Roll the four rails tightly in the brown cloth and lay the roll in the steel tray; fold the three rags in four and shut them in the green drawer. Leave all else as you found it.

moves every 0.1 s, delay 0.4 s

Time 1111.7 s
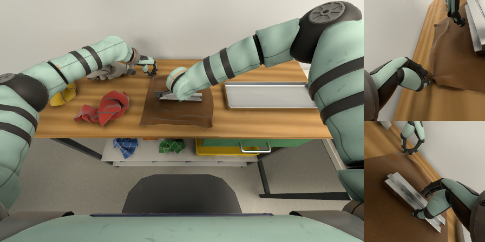C562 R497618342500600503505497600046t513510605i518569606m503569606e559536307 L463621373502600502422503438000t513463602i519453605m504455603e407564297 E500555

hold
hold
R506497505500493500500i500499500
R512496511500486500500t500501500m500499500
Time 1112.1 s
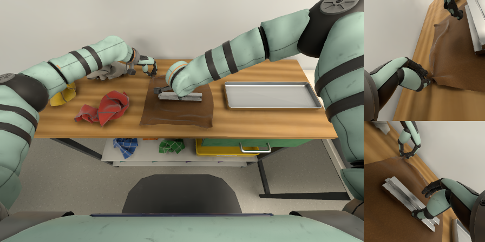C562 R497613342500600503505497600047t513509605i518569605m503569606e560532306 L463621373502600502422503438000t513463602i519453605m504455603e407564297 E500555

R515496513500484500500
R515496513500484500500t500502500i500498500e522500497
R514496513500484501500t500504500i500497500m500498499e521498496
R513496513500484501500t500502500i500498500
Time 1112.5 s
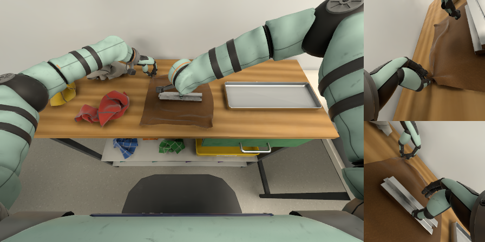C562 R499613343500600502497498600047t513509605i518569605m503569606e562532306 L464621373502600502422503438000t513463602i519453605m504455603e407564297 E500555

R513497512500484500500t500503500i500498500m500498500
R513497512499484500500t500507499i500495500m500496500
R514496513499484500500t500502500i500498500m500499500
R514497513500484500500
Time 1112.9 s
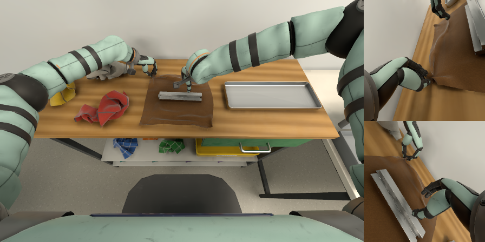C562 R504612349499600502473498596042t513512605i518567605m503567605e572532305 L463621373502600502422503438000t513463602i519453605m504455603e406564297 E500555

R513500512500484500500t500498500
R512503511500483500500t500499500m500499500
R512504512501483500500
R513504513501483500500t500501500i500499500m500498500
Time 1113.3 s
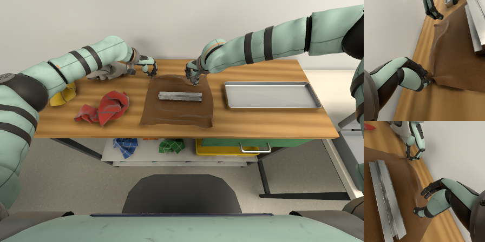C562 R511611356499600501448499585036t513515604i518564605m503565605e579531303 L463621373502600502422503438000t513463602i519453605m504455603e406564297 E500555

R512505512501483500500t500504500i500497500m500499500
R512505512501482501500t500502500i500498500m500499500
R513505511500482501500t500504500i500497500m500499500
R513505511500482500500t500501500i500499500m500498500
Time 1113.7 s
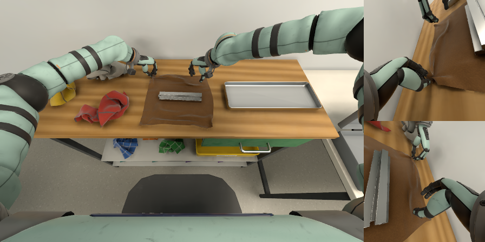C562 R516613362499600501430499571037t513514604i518564605m503564605e581532302 L463621373502600502422503438000t513463602i519453605m504455603e407564297 E500555

R512505512501482500500
R510505511501484500500t500499500i500501500
R506506505501490500500
R502507500
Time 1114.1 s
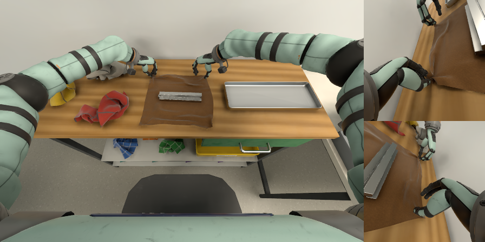C562 R521616367498600501414498550032t513518604i518561605m503563605e585547301 L463621373502600502422503438000t513463602i519453605m504455603e406564297 E500555

R501506499
R500506498
R500506498
R500506498
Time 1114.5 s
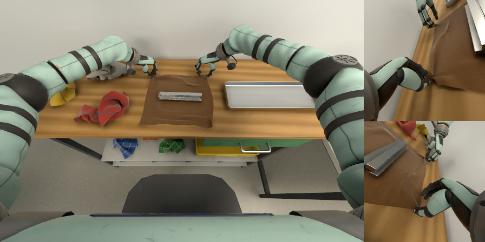C562 R525619371497600501406497533032t513517604i518562605m503561605e580557302 L463621373502600502422503438000t513463602i519453605m504455603e406564297 E500555

R500503499500500500500
hold
Rt500501500i500499500
Rt500505499i500496499m500499500
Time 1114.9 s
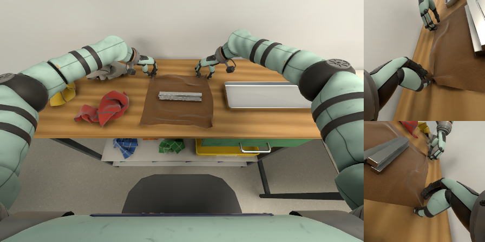C562 R525622372497600501406497533032t513517604i518562605m503561605e579560302 L463621373502600502422503438000t513463602i519453605m504455603e406564297 E500555

Rt501510499i500493499m500497500
Rt501514497i499492498m500496499
Rt501514497i499493499m500496499
Rt500512497i500495499m500496499
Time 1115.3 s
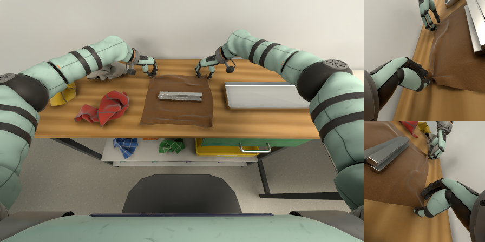C562 R525622372498600501406498533032t513517604i518561605m503561605e578560303 L463621373502600502422503437000t513463602i519453605m504455603e407564298 E500555

Ri500496500m500497500
Rt500501500i500499500
Rt500497502i500501501
Rt500498501i500500501m500498500
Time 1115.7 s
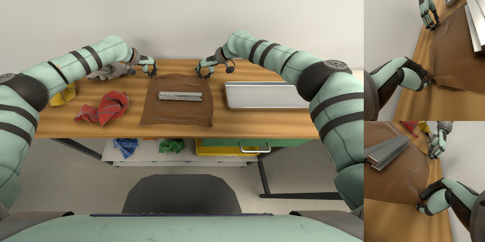C562 R525623372498600501406497533013t514529602i517553604m503557604e578560302 L463621373502600502422503438000t513463602i519453605m504455603e407564297 E500555

Rt500503499i500497499m500497500
Rt500506499i500495499m500496500
Rt500506499
Ri500496499m500498500
Rt500504499i500496499m500497500
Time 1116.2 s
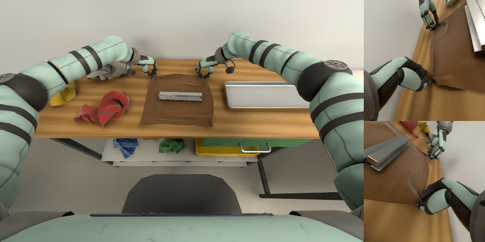C562 R525623372497600501406497533010t513531602i517551604m503555604e578560302 L463621373502600502422503438000t513463602i519453605m504455603e406564297 E500555

hold
Rt501504499i500495499
R501499498m500498500
R501498498t501505499
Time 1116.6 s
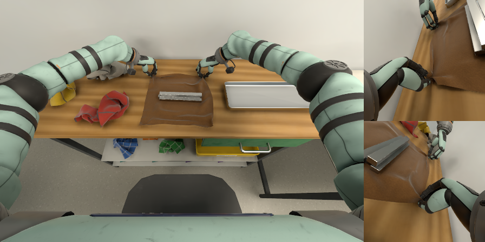C562 R525623372497600501406497533001t513536602i517548604m503551604e578560302 L463621373502600502422503438000t513463602i519453605m504455603e407564297 E500555

R501496498i500494498m500498499
R500494498t501506498
R500493499m500498500
R500493498
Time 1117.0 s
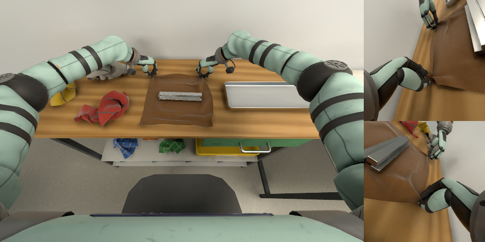C562 R525623372497600501406497533000t513536602i518548604m503549604e579560302 L463621373502600502422503438000t513463602i519453605m504455603e407564297 E500555

R500494498
Ri499493498
Rm500498499
Rt501507498
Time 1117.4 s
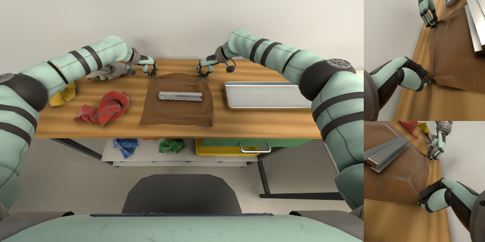C562 R525621371497600501406497533000t513536602i518547604m503547603e579559302 L463621373502600502422503438000t513463602i519453605m504455603e406564297 E500555

R500498498
R501498498t501509497i499492497
R502499499t501510496i499491496m500497499 L499498500
R503499501i499490496 L498499501500501500500
R504499501 L498499502
R504500501 L498499502500501500500
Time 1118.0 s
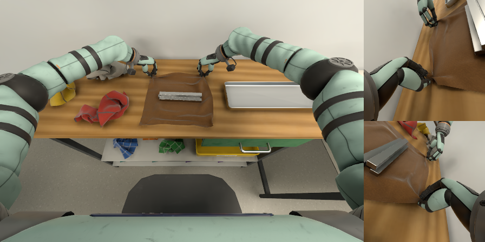C562 R525620371497600501406497533000t513536603i518547605m503546604e579558302 L463621373502600502422503438000t513463602i519453605m504455603e406564297 E500555

R505500501 L498498502501502500500
R505499501t501510496 L497498502
R505499501 L496499502500501501500
R504500501 L497499502
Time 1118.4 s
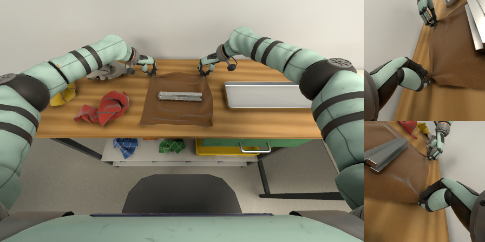C562 R526620372497600501406497533000t513536603i517547605m503546604e579559302 L463621374502600501421503438000t513463602i519453605m504455603e407564297 E500555

R503499500m501497499
Li498511496
L498498499
Rt501510496
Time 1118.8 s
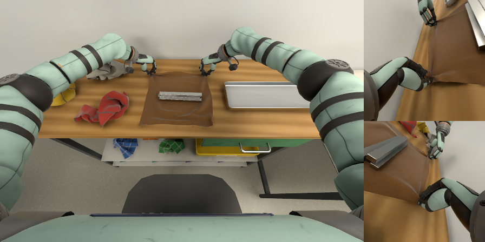C562 R527621373497600501406497533000t513537603i517548605m503546604e578560302 L462621375502600502420503440000t513462602i519452605m504455603e409565298 E500555

Lt501493497m500501500
hold
L499499498
Ri500488496 L501500498
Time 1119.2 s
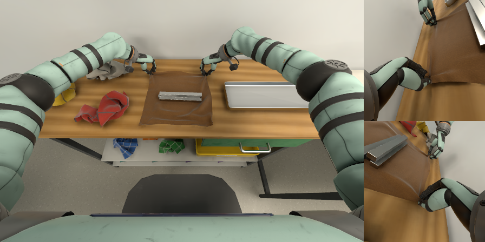C562 R528621374497600501406497533000t513537603i517548605m504546604e578560302 L462621376502600501420503440000t513462602i518451605m504455603e409565298 E500555

L502501498
L502500498t501499500i500507498m499498501
Lt500507502i500500499m499494502
Lt500512503i500496500m499492502
Rm500496499 Lt499511502
hold
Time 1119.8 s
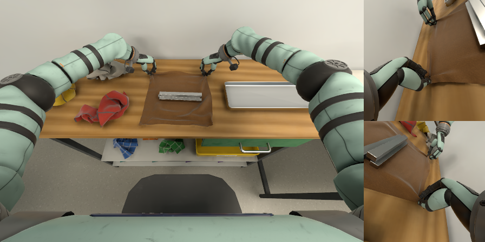C562 R528621374497600501406497533000t513537603i518548605m504546604e578560302 L462622376502600502420503440000t513462602i518451605m504455603e410565298 E500555

hold
Rt501511495 Lt500501500
Lt500504500i500496500m500497500
Lt500505500i500495500m500495500
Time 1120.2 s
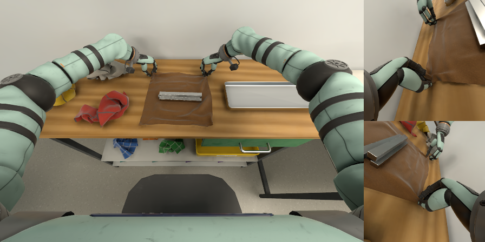C562 R528621374497600501406497533000t513537603i519547605m504545604e578560302 L462622376502600502420502440010t513471604i518449605m503448605e410565298 E500555

Rm500497498
hold
L500497498t500502500i500498500m500498500
Ri498489496 L500491498
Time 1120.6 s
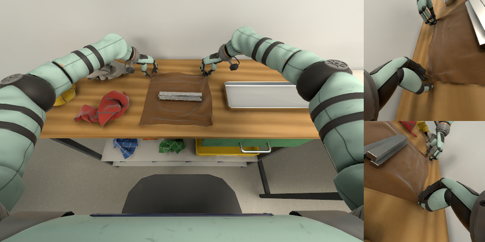C562 R528621374497600501406497533000t513537603i519547605m504545605e578560302 L462622376502600502420502440017t512476604i518446605m503446605e410565298 E500555

L500486499t500502500i500498500m500498500
L500485499
L502486497500499500500t500503500i500498500m501498500
L508489491500494500500
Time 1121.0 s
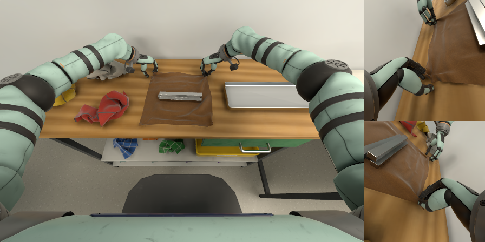C562 R528621374497600501406497533000t513537603i519547605m503545604e578560302 L462622375502600501420502440025t512479604i518442605m503442605e409565298 E500555

L513492486500490500500t500503500i500497500m500497500
L515493484500489500500m500498500
L516493483500488500500t501503500i500497500m500497500
L516493483499488500500
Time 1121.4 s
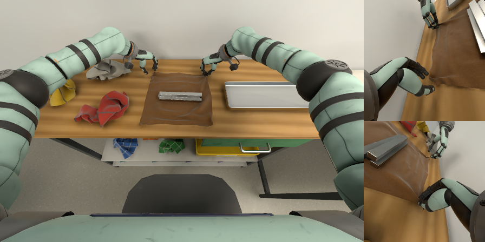C562 R528621374497600501406497533000t513536603i517547606m503544604e578560302 L464616374502600502422502437029t512482604i518440605m504440605e407561298 E500555

L516493483499489500500t500503500i500497500m500497500
L516494483500488500500i500498500e503491503
L516494484500488500500t500503500i500497500m500497500
L516494484499488500500
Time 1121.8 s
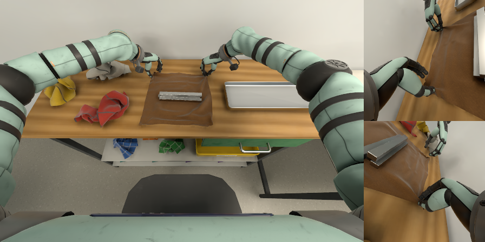C562 R528621374497600501406497533000t513536603i517547606m503544604e578560302 L470613367501600502435502424035t513485604i518437605m504437605e404556298 E500555

L516494483499488500500t500502500i500498500m500498500
L516497483500489500500
L516500484500489500500t500502500i500498500m500498500
L516500484500489500500
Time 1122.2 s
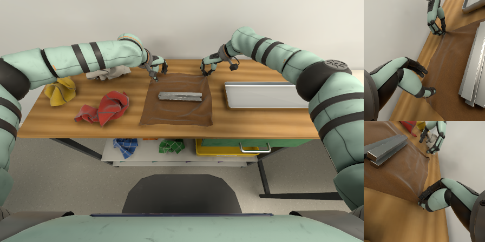C562 R528621374497600501406497533000t513536603i517547606m503544604e578560302 L476612362501600502448502415040t513487604i518434605m504434605e404553298 E500555

L515500484501489500500t500503500i500498500m500498500
L516500483501489500500t500502500
L516500483500488500500t500502500i500498500m500498500
L516500484500488500500
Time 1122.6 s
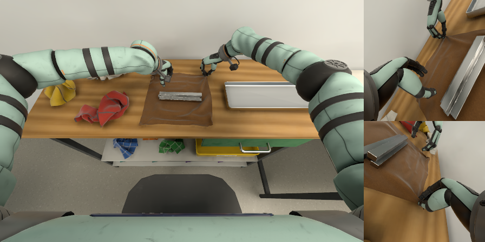C562 R528621374497600501406497533000t513536603i517547606m503544604e578560302 L484611354500600502465502406045t513489604i518432605m504432605e409554300 E500555

L516501484500489500500t500502500i500498500m500498500
L516501483500489500500
L514501485500491500500
L508504491500495500500
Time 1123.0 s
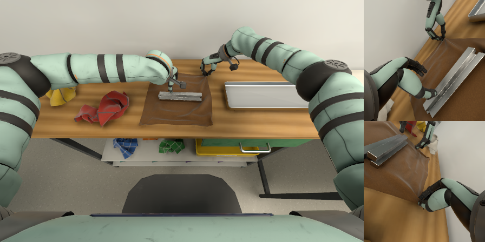C562 R528621374497600501406497533000t513536603i517547606m503544604e578560302 L490612348500600503480503402048t512491604i518430605m504430605e413555302 E500555

L502508497
L499509499
L499508499
hold
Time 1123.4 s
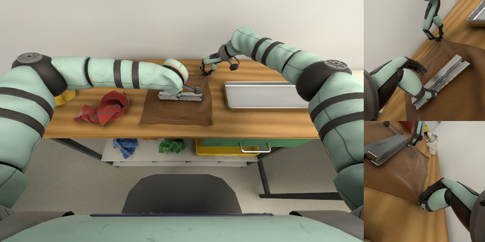C562 R528621374497600501406497533000t513536603i517547606m503544604e578560302 L496613342500600503495503400051t512492604i518429605m504429605e421557304 E500555

hold
L499501499
L499504499
L500505499e502501500
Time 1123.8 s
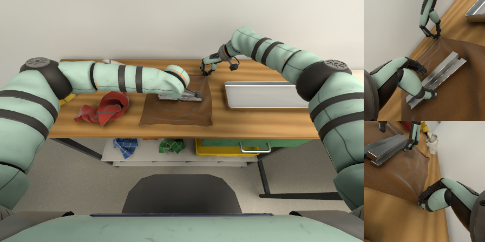C562 R528621374497600501406497533000t513536603i517547606m503544604e578560302 L497617342500600503495503400051t512493604i518429605m504429605e423559304 E500555

L500505499t500499500i500501500m500501500
L500505499
L500505498
L499503498
